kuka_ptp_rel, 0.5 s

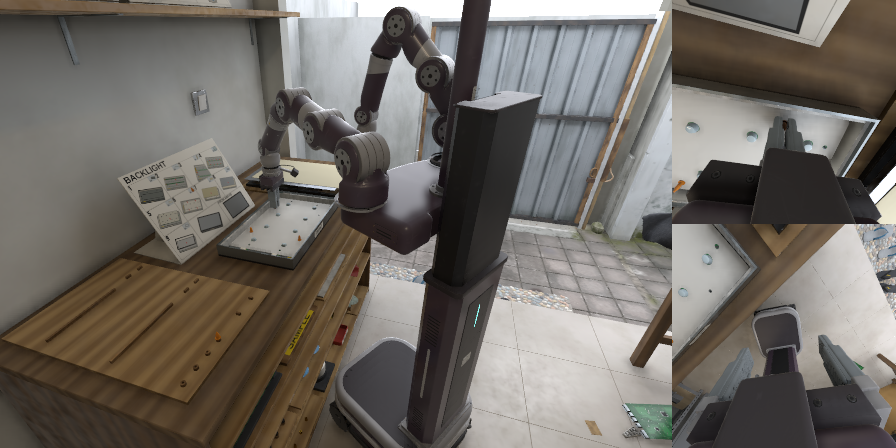R joints -17 27 4 135 0 15 17, 334 -104 152, 0 0 -100, 0 -100 0, 94. L joints -7 78 -13 72 -1 43 38, 583 128 38, 0 1 -100, 50 -86 -1, 7. Torso joints 765. Base. Camera -485 744 637, 66 -57 -50, -66 -75 -1

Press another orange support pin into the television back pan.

R: PTP_REL {A1 0.10, A2 0.27, A3 -0.10, A4 -0.41, A5 0.09, A6 0.34, A7 -0.19}
L: PTP_REL {A1 0.08, A2 1.69, A3 0.14, A4 -1.89, A5 0.03, A6 0.16, A7 -0.10}
L: GRIP(0.0)
